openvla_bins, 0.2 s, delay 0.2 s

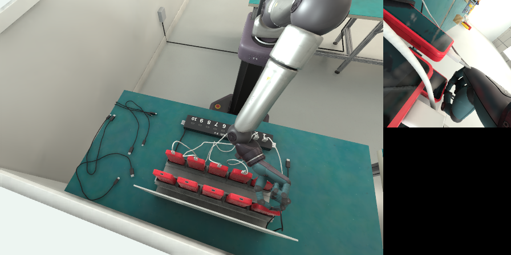R 227 235 489, -18 91 -38, 98 16 -8, 1, tips 16 35 106, 18 57 110, 7 45 63, -10 43 56, -22 42 51. Base. Camera 754, -6 -45 -89

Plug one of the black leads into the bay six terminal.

127 129 128 134 134 129 0 128 128 128 128 128 128 128 128 128 128 128 128 128 128 128 128 128 128
